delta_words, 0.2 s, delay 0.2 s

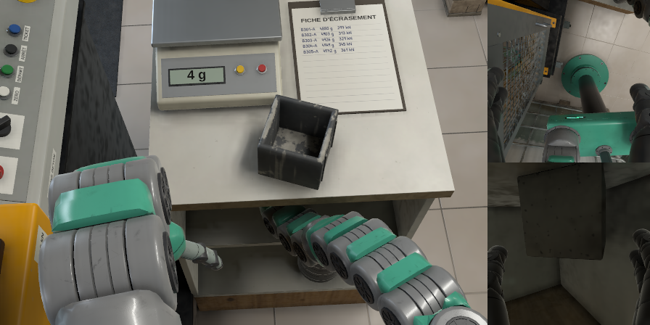R -70 1337 744, -51 26 82, -85 0 -53, 126, tips 0 -75 146, 12 74 147, -12 74 147. L -136 773 253, 0 100 0, 98 0 21, 126, tips 0 75 145, 12 -74 147, -12 -74 147. Camera 1943, -3 88 48, 100 3 0

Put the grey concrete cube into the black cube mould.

R left 17 down 10 away 37 tipaway 1 ccw 2 tipleft 1t500500500i500500500m500500500 L right 0
